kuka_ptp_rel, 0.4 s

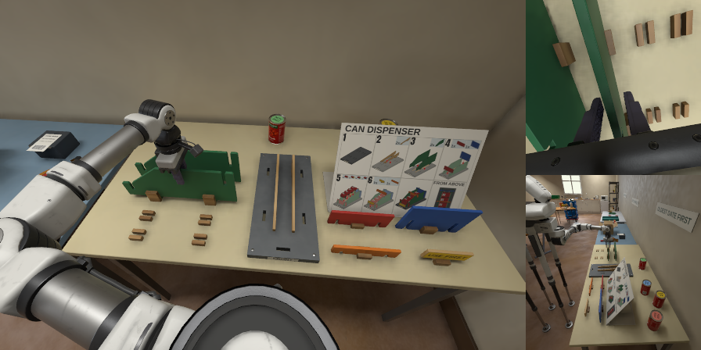R joints -71 92 90 96 88 90 74, 732 207 131, 0 1 -100, -99 17 0, 30. Torso joints 661. Base. Head -5 48. Camera 249 -7 650, 67 -6 -74, -9 -100 0

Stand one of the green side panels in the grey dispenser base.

GRIP(0.0)
